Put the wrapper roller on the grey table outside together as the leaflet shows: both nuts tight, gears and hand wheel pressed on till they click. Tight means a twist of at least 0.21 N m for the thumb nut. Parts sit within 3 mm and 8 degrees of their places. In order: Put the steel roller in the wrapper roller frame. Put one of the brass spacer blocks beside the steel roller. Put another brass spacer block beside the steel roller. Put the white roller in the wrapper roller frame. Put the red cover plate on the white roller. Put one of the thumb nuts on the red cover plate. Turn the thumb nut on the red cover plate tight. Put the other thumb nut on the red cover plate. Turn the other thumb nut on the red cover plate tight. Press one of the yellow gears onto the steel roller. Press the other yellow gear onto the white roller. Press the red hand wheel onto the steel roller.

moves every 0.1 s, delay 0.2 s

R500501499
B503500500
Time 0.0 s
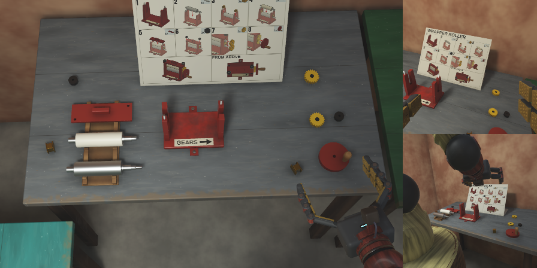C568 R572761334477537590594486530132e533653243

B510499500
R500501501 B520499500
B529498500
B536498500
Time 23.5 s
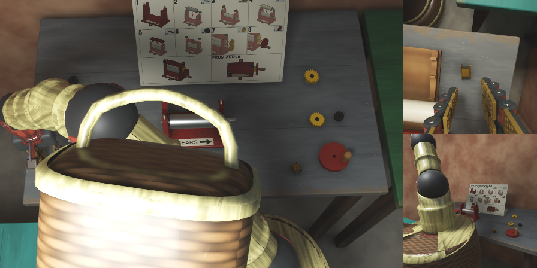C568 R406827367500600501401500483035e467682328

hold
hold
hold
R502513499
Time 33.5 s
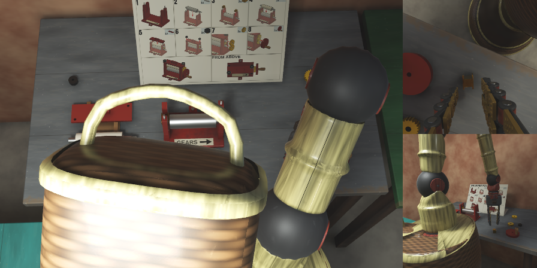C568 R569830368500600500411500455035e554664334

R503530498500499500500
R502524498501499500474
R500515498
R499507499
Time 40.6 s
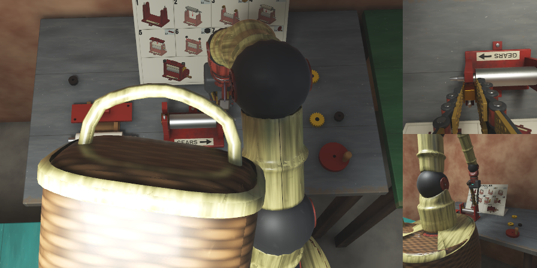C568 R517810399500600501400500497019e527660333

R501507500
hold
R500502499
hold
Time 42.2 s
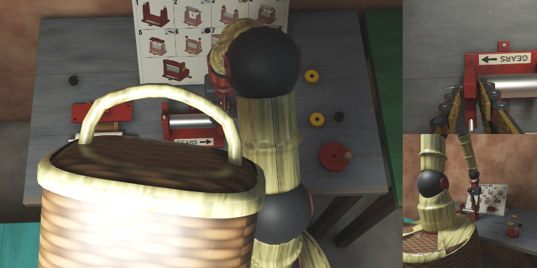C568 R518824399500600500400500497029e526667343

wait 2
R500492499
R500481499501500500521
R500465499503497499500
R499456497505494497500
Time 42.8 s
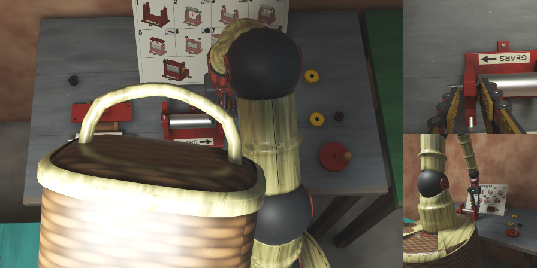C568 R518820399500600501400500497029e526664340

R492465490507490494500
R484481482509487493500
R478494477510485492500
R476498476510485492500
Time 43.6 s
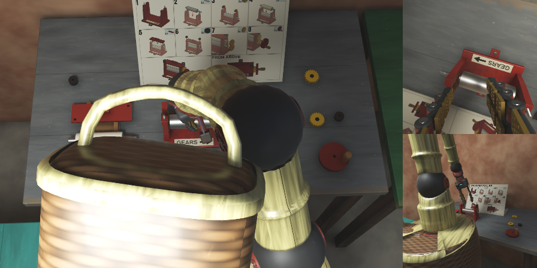C568 R502806385515595528409524466050e521656312

R469507479508485492500
R468508481507485492500e482510493
R467510481507484491500e476509497
R465510482506484491500
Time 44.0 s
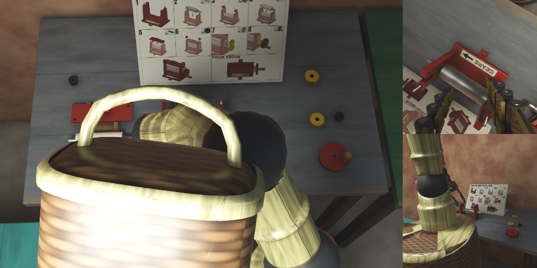C568 R490808377519589541421539452050e517659307

R464511484506484491500
R462511486506484491500
R462513487506484491500
R460513489505484491500
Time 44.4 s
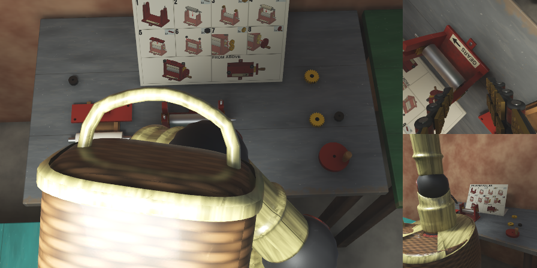C568 R473813370521580556444556439050e502666306

R459515492505484491500
R458516495505483491500
R457517499505483491500
R458518503505483491500
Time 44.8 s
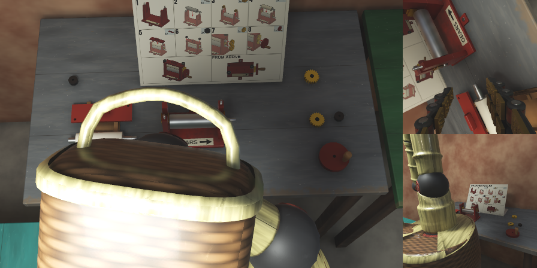C568 R457818366518574565465567434050e489672305

R460520510505483491500
R465521515504484492500
R478518516503487494500
R491513514502491497500
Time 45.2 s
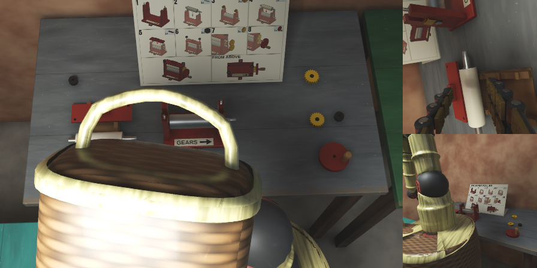C568 R437827370511566575494575434050e470687306

R499506508501495499500
R501502503
hold
hold
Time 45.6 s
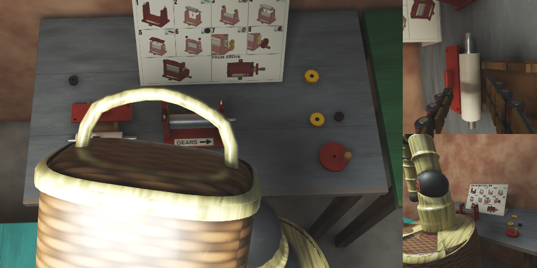C568 R434830374507564577502577436050e468690308

R502500500
hold
R503500500
R503499500
hold
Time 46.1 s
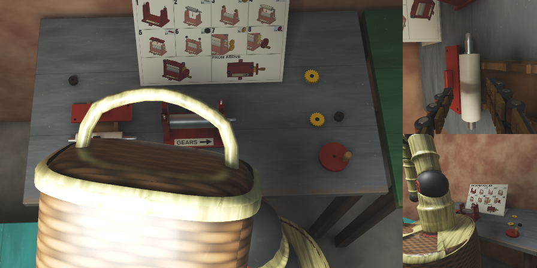C568 R435830374507564577502577436050e468690308

hold
hold
R501507507
R501513515
R502518520
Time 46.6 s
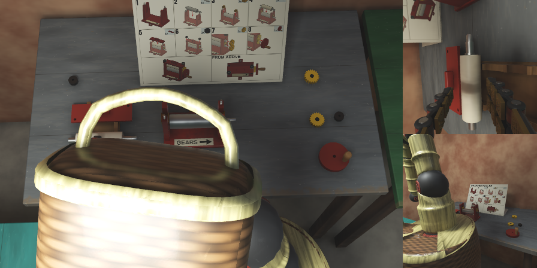C568 R435830374507564577502577436050e468691309

R502517520500501501500
R502514516
R502510511500500501477
R502507505
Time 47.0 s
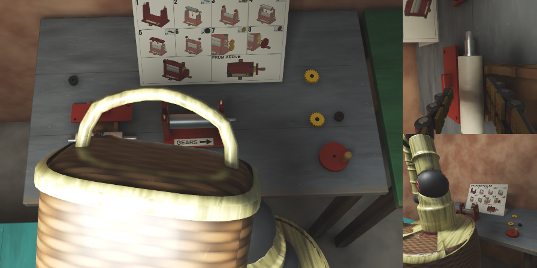C568 R435837383507564576501577436050e466697316

R501504501
hold
R501501499
hold
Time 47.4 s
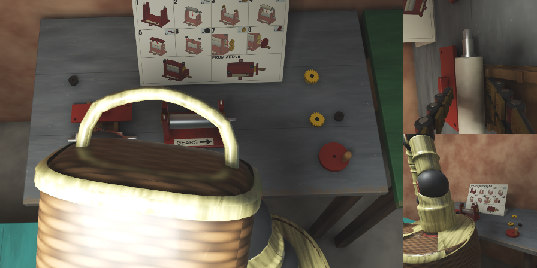C568 R435840385507564576501577436049e465699317

hold
hold
hold
hold
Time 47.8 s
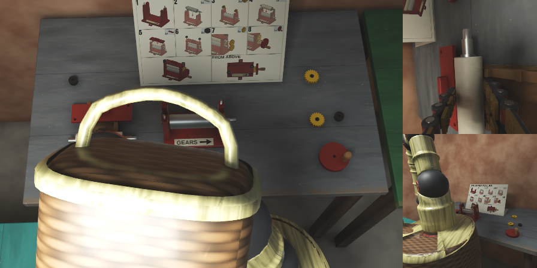C568 R435840385507564576501577436039e465699317

hold
R501500499
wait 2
R501492499
R502483498
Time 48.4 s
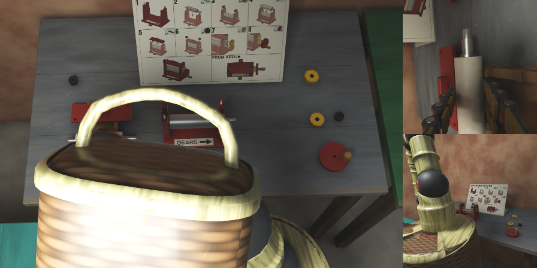C568 R435840385507564576501577436038e465699317

R508469495499500500500
R518460490498500500500
R529458487497500500500
R536461486497500500500
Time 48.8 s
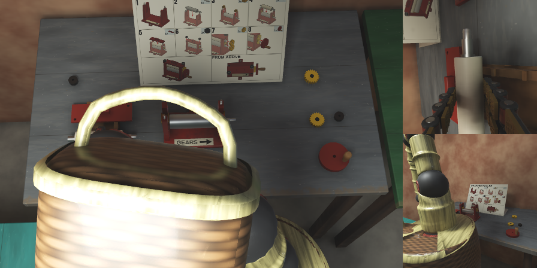C568 R437831384507565575501575434038e473688314

R541465489497501499500
R543467492497501499500
R544468497497501499500
R545469500497501500500e546472490
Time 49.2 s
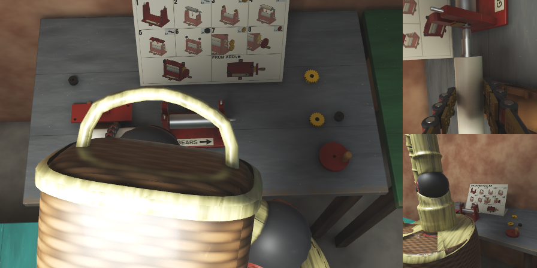C568 R453815378506569572502572431038e492672308

R547471505497501500500
R547473510498500499500
R547477514497500499500
R546479519497501499500
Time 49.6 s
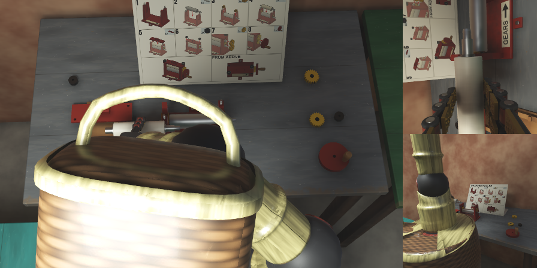C568 R471803379506573568502568427038e512661303

R546486524497501499500
R544495527498501499500
R537511526498501500500
R528524522498501500500
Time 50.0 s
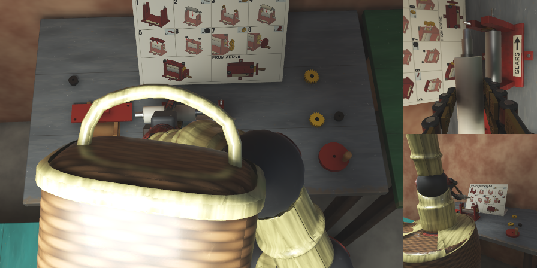C568 R488796387506576565502565424038e523657299

R516526513e492516521
R506520505500500499500
R501510499
R500503499500500500500
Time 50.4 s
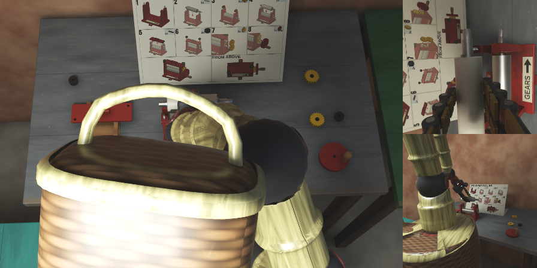C568 R501805396507578562502562422038e522663307

hold
hold
hold
hold
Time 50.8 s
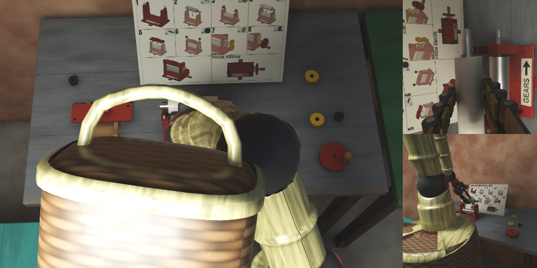C568 R501807396507578562502562421038e522663308

R501507498
R500514497500501501500
R500517497
R500515498
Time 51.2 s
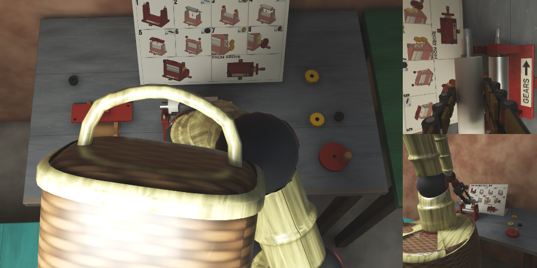C568 R501810396507579561502561421038e521665309

R501515498
R501514499
R501509498
hold
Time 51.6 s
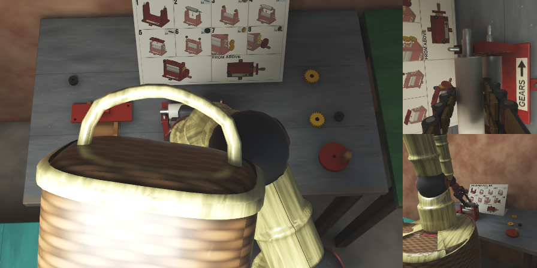C568 R500816396507579561501561421038e520669312

R501499499
hold
R501500499
R501504499
R501508499
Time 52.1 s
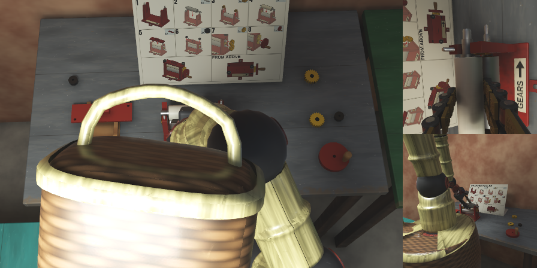C568 R500818396507579561501561421038e519671313

R501509499
R501507499500500500513
R501503499
hold
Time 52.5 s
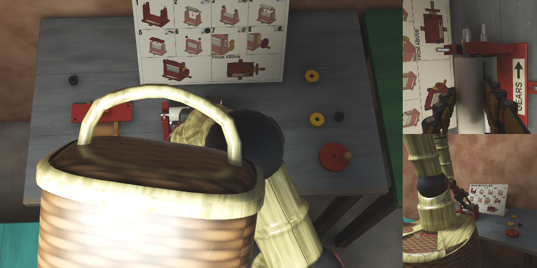C568 R500821396507579561501561421038e518673314

hold
R501500499
hold
hold
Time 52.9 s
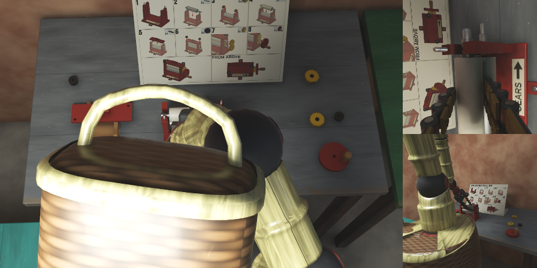C568 R500821396507579561501561421047e518673314

hold
hold
R500494494
R499485488500499500512
R497475480501495497500
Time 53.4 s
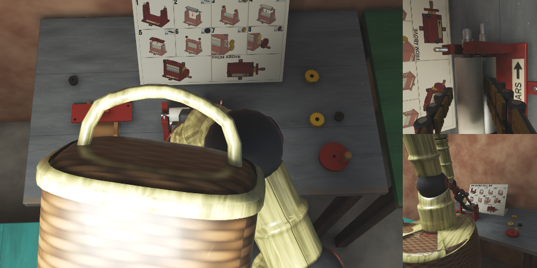C568 R500821396507579561501561421052e518673314

R493471476501491494500
R484477478501488491500
R474487484501486489500
R468495489501484488500
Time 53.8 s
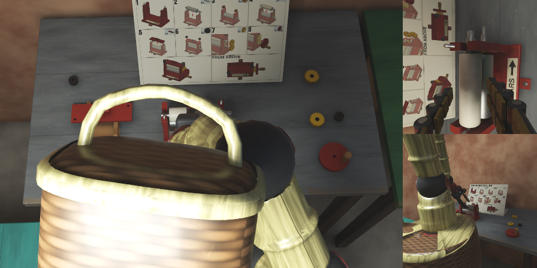C568 R499812388506578562509562422052e521666306

R466498491502484488500
R465500492502484489500
R465501494501484489500
R465502495501485488500
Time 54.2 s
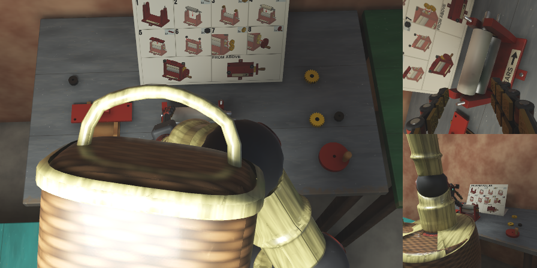C568 R484808383506575566539559429064e513663306

R465503496502485488500
R466505497502485489500
R466505498502485489500
R466506499502485488500
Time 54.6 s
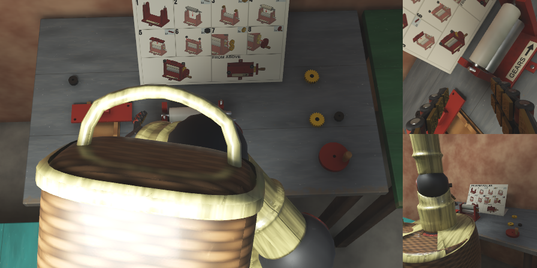C568 R469809381504573568564551442064e501665309

R466507500503485488500
R467509502502485488500
R468510503502485488500
R469512506503485488500
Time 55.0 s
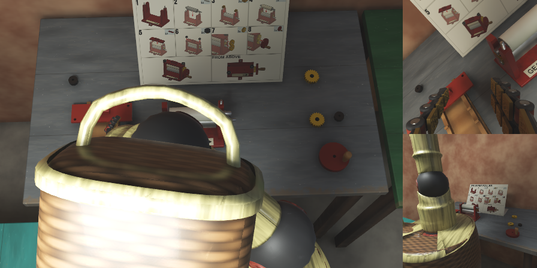C568 R454811381502570571583538459064e488669311

R470514509503485488500
R474517513503486487500
R478519517503486487500
R484520520503486488500
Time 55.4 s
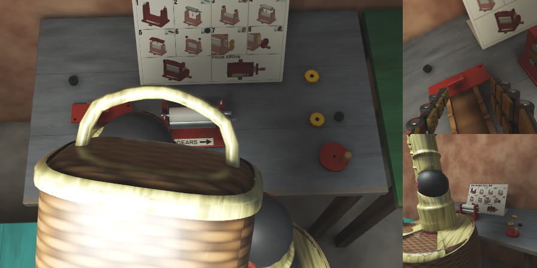C568 R442816384500568573594524477064e480674314

R490520521502487489500
R496516517502490491500
R499511512502493494500
R501505506
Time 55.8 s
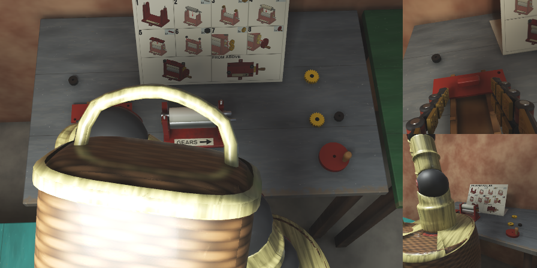C568 R434825393498565576600504499064e469685322

hold
R502500499500500500500
hold
R501500499
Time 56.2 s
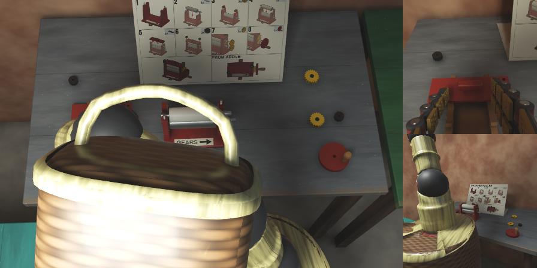C568 R433827396498564577600500503064e469686323

R501501500
R501505506
R500511513
R500517520501500501500
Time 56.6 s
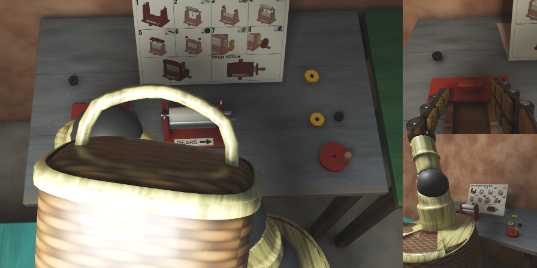C568 R433827396498564577600500503064e469686323

R500520523
R501517519
R501511513501500500475
R501505506
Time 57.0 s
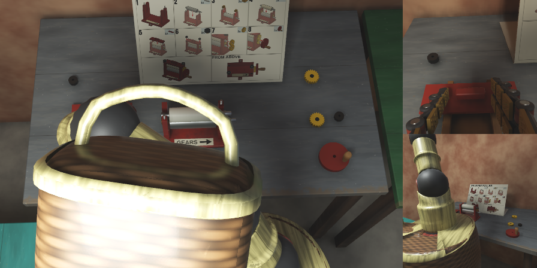C568 R433835406498564577600500503064e466694331

R501503502500500500500
hold
hold
hold
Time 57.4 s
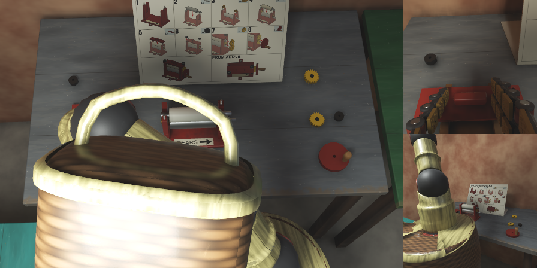C568 R433837408498563577600500503064e465696333

hold
hold
hold
hold
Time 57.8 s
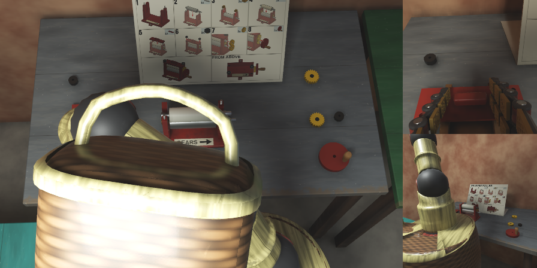C568 R433837408498563577600500503052e466696333

hold
R501492499500500500490
R501481499500500500490
R503463499
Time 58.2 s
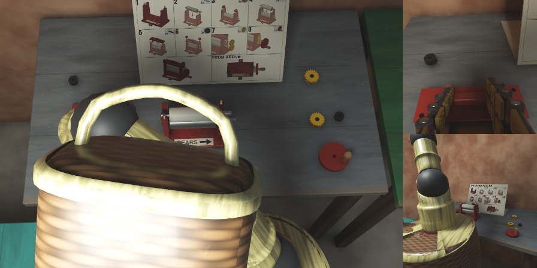C568 R433836407498564577600500503049e466695332

R509452498
R517447497
R526450496
R534455496
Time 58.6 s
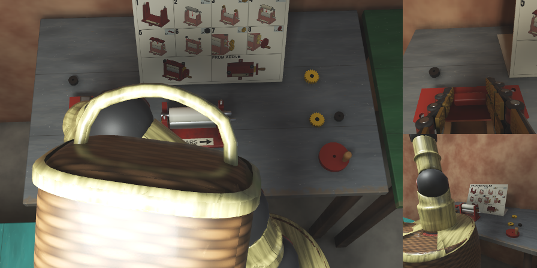C568 R435821407497564577600500503049e472685329

R541460494
R546466493
R549470493500501500500
R552475492
